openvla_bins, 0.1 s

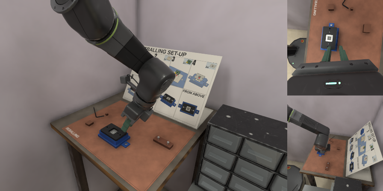R -55 105 574, -42 70 58, 48 -37 79, 26. Base. Camera 402, 0 -90 -44

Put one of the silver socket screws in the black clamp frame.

142 129 127 122 123 109 59 128 128 128
